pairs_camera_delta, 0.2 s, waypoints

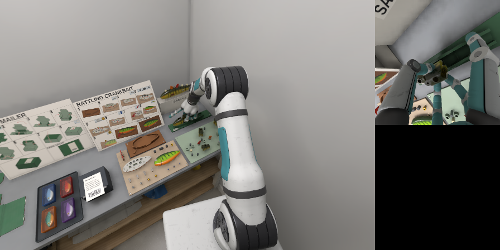R -7 -55 1038, -22 51 83, 46 81 -37, 29, tips 0 -23 146, 89 -29 145, 13 18 146, -13 18 146, -100 -32 140. Base. Camera 814, 0 -65 -76

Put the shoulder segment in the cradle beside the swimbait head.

position x=-5 y=+1 z=+4 rotation rx=-3.6 ry=+1.6 rz=-1.4 grip=-15 thumb thumb_x=+0 thumb_y=+13 thumb_z=-6 index index_x=+1 index_y=+0 index_z=+0 middle middle_x=-1 middle_y=-10 middle_z=-5 ring ring_x=+2 ring_y=-12 ring_z=-5 little little_x=+0 little_y=+0 little_z=+0 | base forward=+0 left=+0 turn_left=+0.0
